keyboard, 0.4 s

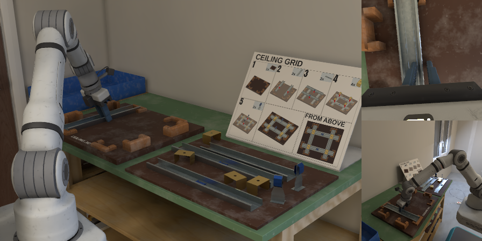R -289 585 1750, 26 93 25, 69 0 -72, 21. Camera 1471, -1 33 94, 100 3 0

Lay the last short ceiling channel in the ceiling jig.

> d33 r34 s26 e7
